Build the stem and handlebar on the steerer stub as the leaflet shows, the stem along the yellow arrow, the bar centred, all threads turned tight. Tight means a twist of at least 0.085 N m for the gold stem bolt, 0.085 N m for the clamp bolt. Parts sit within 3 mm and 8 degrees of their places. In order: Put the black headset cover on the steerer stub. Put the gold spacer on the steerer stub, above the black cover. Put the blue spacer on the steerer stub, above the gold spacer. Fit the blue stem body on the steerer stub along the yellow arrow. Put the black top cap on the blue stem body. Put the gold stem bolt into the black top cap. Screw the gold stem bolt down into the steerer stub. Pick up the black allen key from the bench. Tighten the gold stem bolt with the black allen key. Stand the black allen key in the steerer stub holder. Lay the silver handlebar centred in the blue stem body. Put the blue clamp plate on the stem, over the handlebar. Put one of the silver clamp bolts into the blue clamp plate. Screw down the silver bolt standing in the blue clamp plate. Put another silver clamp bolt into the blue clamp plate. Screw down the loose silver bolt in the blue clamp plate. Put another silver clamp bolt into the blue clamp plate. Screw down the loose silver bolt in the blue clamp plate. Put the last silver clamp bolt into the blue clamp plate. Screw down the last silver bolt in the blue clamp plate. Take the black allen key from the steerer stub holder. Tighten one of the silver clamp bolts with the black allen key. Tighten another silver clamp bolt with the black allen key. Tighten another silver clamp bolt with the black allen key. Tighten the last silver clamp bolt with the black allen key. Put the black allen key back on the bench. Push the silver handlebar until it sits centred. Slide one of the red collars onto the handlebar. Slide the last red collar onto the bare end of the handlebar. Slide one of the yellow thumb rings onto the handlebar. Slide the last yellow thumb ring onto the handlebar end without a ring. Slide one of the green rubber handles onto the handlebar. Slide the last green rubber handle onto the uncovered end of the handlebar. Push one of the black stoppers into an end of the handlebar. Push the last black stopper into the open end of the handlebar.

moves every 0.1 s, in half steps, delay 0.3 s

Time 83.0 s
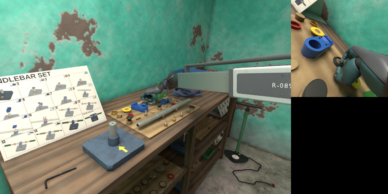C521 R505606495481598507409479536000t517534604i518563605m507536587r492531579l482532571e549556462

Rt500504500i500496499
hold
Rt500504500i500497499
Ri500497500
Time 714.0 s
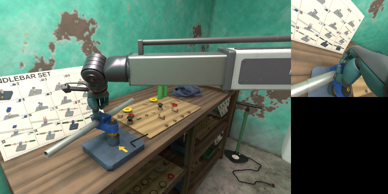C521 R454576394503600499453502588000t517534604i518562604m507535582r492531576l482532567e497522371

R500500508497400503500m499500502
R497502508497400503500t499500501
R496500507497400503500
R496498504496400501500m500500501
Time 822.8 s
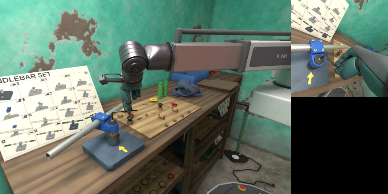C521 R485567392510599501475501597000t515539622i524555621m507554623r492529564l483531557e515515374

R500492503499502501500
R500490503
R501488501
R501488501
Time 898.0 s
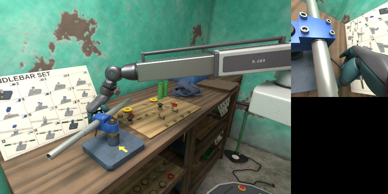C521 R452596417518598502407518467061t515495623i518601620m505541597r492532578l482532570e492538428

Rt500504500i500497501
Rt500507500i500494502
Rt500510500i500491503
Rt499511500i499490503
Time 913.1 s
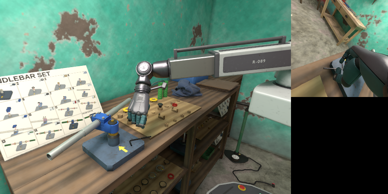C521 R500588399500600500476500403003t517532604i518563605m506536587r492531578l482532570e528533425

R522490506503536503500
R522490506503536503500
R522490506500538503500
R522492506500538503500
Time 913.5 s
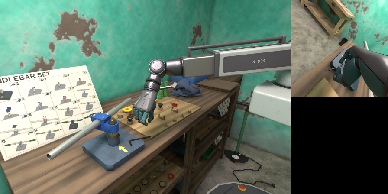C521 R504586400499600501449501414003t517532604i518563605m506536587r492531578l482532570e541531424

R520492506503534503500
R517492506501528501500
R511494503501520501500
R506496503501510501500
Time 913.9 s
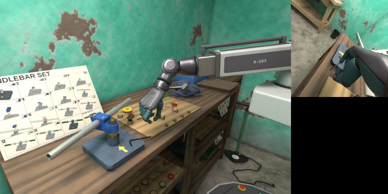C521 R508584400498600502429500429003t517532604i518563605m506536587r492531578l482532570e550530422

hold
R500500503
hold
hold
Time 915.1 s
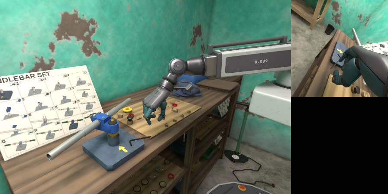C521 R510583401498600504421500438044t518514619i518586620m505558614r492531578l482532570e556529419

Rt499497499
R500498503499502499500t499502500i501500500m500498500
R497500503496508493500t499506500i500496502m500493500
R494502505493516484500t500509500i500493502m500489500
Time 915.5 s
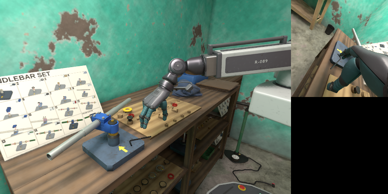C521 R510583401498600504421500438093t516491622i523603619m506604623r492531578l482532570e556529419

R491504505492524480500t500510500i500491503m500489500
R489506505492528480500t500511500i500492502m500489500
R489504505492528480500t500511500i500494502m500489500
R491504505494530479500t500511500i500493501m500489500
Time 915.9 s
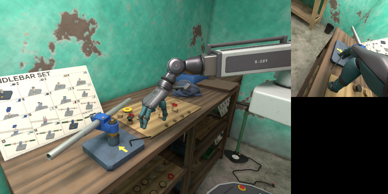C521 R510584401506600500416505446084t515498622i524598621m506596623r492531578l482532570e552528419

R491504505494532479500t500508500i500491501m500489500
R489504505495530480500t500506500i500489500m500489500
R490504507496530481500t500505500i500489500m500489500
R491504505496532481500t500505500i500490500m500489500
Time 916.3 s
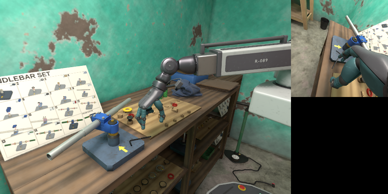C521 R508585401521597492408517465060t515511622i524589623m506582623r492531578l482532570e546528419

R491504505496534481500t500506500i500490500m500490500
R491506505498534483500t500507500i500489500m500495500
R491506505499532484500t500507500i500491500m500496500
R491504505502532484500t499508500
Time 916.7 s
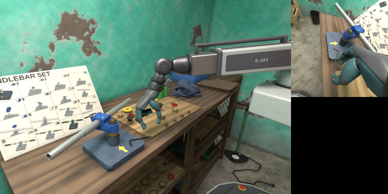C521 R506586402532593482406530488040t515517622i524576623m506569623r492531578l482532570e540528418

R491504505502534484500t499509500i500496500
R493504504500534486500t500503499i500497499m500498499r500500499
R494504505502534487500t501506498i499494499m500496499r500499496l501499497
R494504505503536489500t500502500i500499500m500501500r500500499l500500501
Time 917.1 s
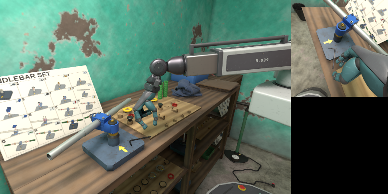C521 R504587402538588473410542512024t515526622i524565623m506563623r492531578l482532570e536528417

R494504505503536489500t500502500i500501500m499500500l500500501
R493504504505536490500t500505499i500499500m500499499r500500498l500500499
R493504504506536492500t500501500i500501500m500501500r500500501l500501501
R494504505507534493500t500502500i500499500m500499500r499500500l500501500
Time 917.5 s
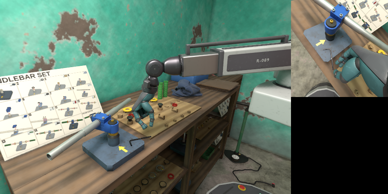C521 R503588402538585464421550536015t515531621i523562623m506562622r492531577l482532569e532529415

R496506504507534493500t500498501i500502500m500502501r500500501l500501502
R496506501507536493500i500501500
R496508501507536493500
R496510501507534493500
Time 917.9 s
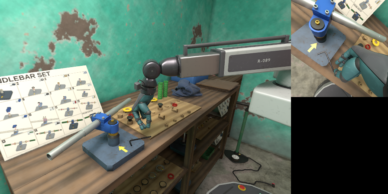C521 R501590403532585458437552558014t515533621i524562623m506562622r491531578l482532570e530529411

R500514497506528495500
R503518494504522496500
R503512497
hold
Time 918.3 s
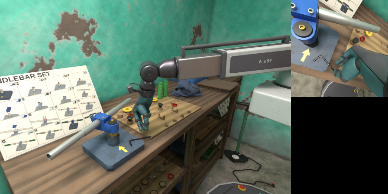C521 R500592402525586455458551575016t515532622i524563623m506563623r492531578l482532570e527531408

R500500503500500500500
hold
R501500501
R503508497
R504518493
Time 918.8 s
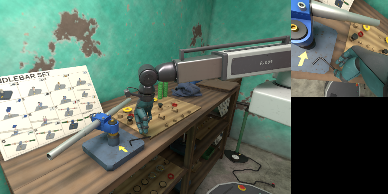C521 R500594401523586455464551579016t515532622i524563623m506563623r492531578l482533570e527532406

R507524490
R507522490
R503512494
hold
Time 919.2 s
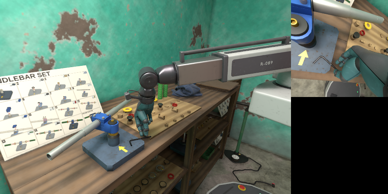C521 R501597400523586455464551579016t515532622i524563623m506563623r492531578l482533570e527534405

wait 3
Rt500501500m500498500
Rt500505500i500496499m500495500
hold
Rt500504500i500497500m500495500
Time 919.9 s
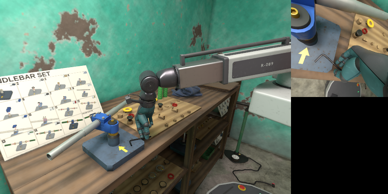C521 R501599399523586455464551579016t515532622i524563623m506563623r492531578l482533570e528537404

Rt500504500m500495500
Rm500495500
Rt500504500i500498500m500495500
Rt500499500i500496499m500500499
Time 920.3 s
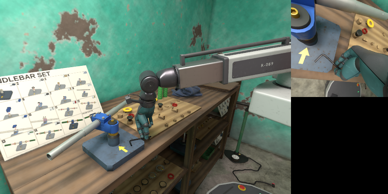C521 R501599399523586455464551579007t515537622i524560622m506557623r492531578l482533570e528537404

Ri500496499
Rt500504499i500499500m500497499
Rt500509497m500494499r500499496l501499497
Ri499499500m500495499
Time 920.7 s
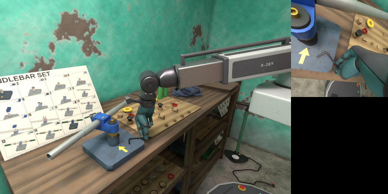C521 R501599399523586455464551579004t515537622i524557622m506555623r492531578l482533570e528537404

Rr500499496l502499496
Rt500506498i499497499r500499496l502499496
Rr500499496
Rr500499496l501500497
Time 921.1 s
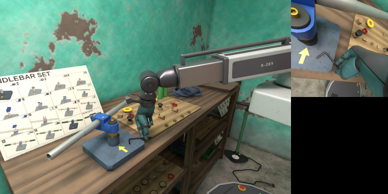C521 R501599399523586455464551579002t516539622i523558622m507554623r492530575l482531567e528537404

Rr500499496l501500498
Rt500508497m499495497l500500498
Rt501512496i500496499m499493497r500499496l501500497
R501496501t501512495i500495499r500499496
R501492501r500500496l501500497
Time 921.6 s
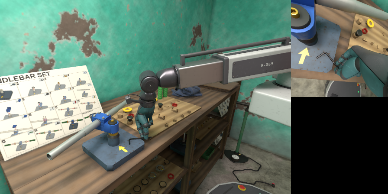C521 R501599399523586455464551579002t516539622i523558622m507554623r492529571l483531562e528537404

R500488503m499492496r500500497
R500486503
R501486504r499500497l500500499
hold
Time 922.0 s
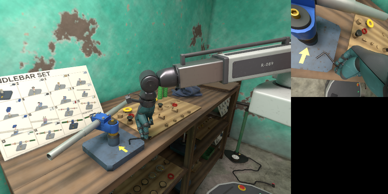C521 R502598398523586455464551579001t516539622i524557622m506554623r492528567l483531559e528536404

hold
hold
R501486501t500513495r500501498
R501474501i499495499
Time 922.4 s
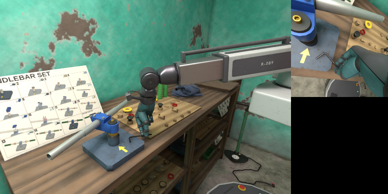C521 R502596399523586455464551579001t516539622i524557622m505553623r492528565l483531557e528534404

R500468503m500492496
R497464503499500501500
R493456504494492503500
R487452507489482502500
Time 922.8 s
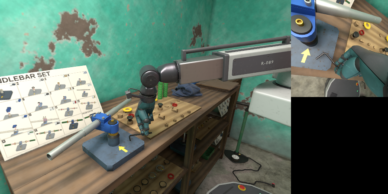C521 R502593399523586455464551579001t516539622i524557622m505553623r492529564l483531557e528530404

R483452508487478504500
R480452508486478505500
R480452508484476504500
R480452508484476504500
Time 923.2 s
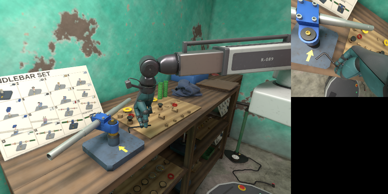C521 R499583399526584452457554572001t516539622i524556622m506553623r492529564l483531557e527522408

R480452508486476505500
R480452508486476505500
R480454508484478504500
R480454508484478507500
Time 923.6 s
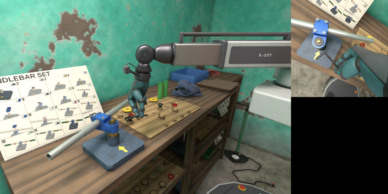C521 R495572400532580449443559557001t516539622i524556622m506553623r492529564l483531557e523514414

R481458506486476508500
R484464507486478508500
R486474508488478511500
R487482507488478514500
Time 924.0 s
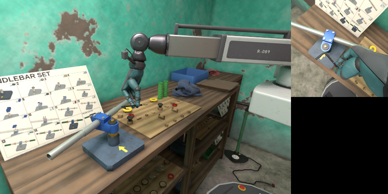C521 R491562401538576446432562539001t516539622i524556622m506553623r492529564l483531557e518507421

R489486505487480515500
R489488505488480517500
R489490505490480515500
R490490507490482515500
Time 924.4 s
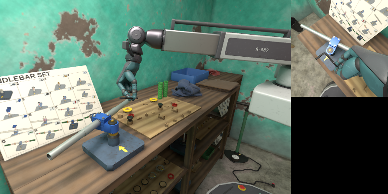C521 R487557402540574446421558521001t516539622i524556622m506553623r492529564l483531557e516506426

R490492507489482518500
R491494505489480518500
R491496505488480517500
R490496507489482518500
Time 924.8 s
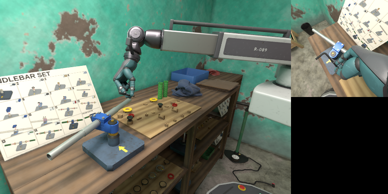C521 R485555402539575446413548504001t516539622i524556622m506553623r492529564l483531557e516506430

R490496507489482518500
R491496505489482518500
R490496504489482518500
R491496505489482518500
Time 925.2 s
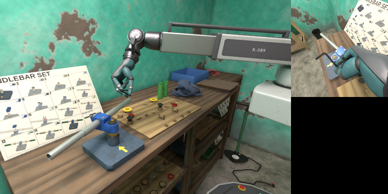C521 R482554403537576446407536487001t516539622i524556622m506553623r492529564l483531557e515509435

R491498505489482518500
R491498505489482518500
R491498505489482518500
R491498505488482519500
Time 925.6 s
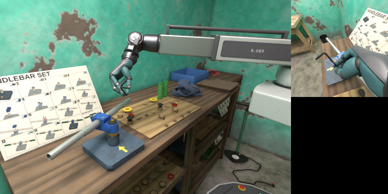C521 R480553403534577445406521471001t516539622i524556622m506553623r492529564l483531557e514511439

R493498507489486521500t500513495i499496499m499491495
R493500507491488522500
R494500505492490524500
R493498504493494525500
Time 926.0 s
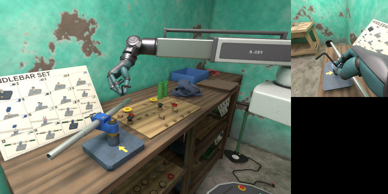C521 R478553404531577444409507459001t516539622i524556622m506553623r492529564l483531557e512514442

R493498504495496527500
R494500505498498527500
R493500507499500528500
R493500507499500528500
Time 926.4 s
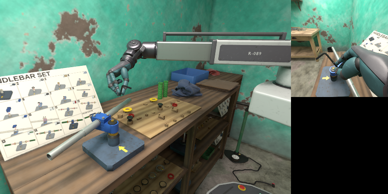C521 R476553404519579441413485452001t515539622i524556622m505552622r492529564l483531557e514519445

R493500507498500527500
R491500505498500527500
R491500505499500528500
R491502505499502528500
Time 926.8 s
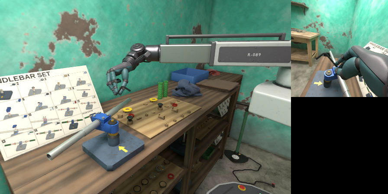C521 R473553405502581441419467452001t515539622i524556622m505552622r492529564l483531557e518522446

R491502505499502528500
R491502505499502528500
R489502505499502528500
R489504505501502527500
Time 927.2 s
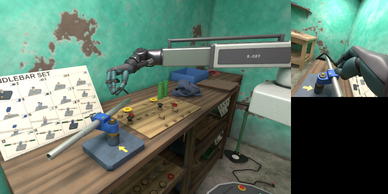C521 R471554406484579441428450452001t515539622i524556622m505552622r492529564l483531557e521527446

R489504505502504528500t499513495
R487504507502504528500
R486506505502506526500
R484508507503508527500
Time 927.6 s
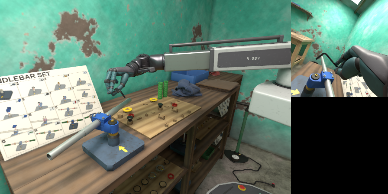C521 R467554407467574441439436453001t515539622i523556622m505552622r492529564l483531557e523532446

R484508507505508526500
R483508505505510526500
R481508506505510526500
R481510506505510526500
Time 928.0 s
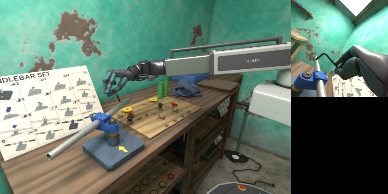C521 R463556408449567446451426454001t515538622i523556622m505552622r492529564l483531557e524538445

R481514506506510524500
R483518505505510523500
R489522505502508517500
R494522505501504510500
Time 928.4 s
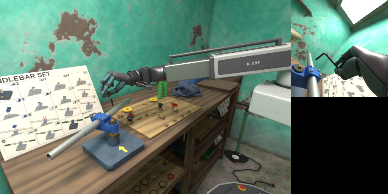C521 R459557409435559452461420454001t515538622i523556622m505552622r492529564l483531557e524543444

R497514503
hold
R501500501
hold
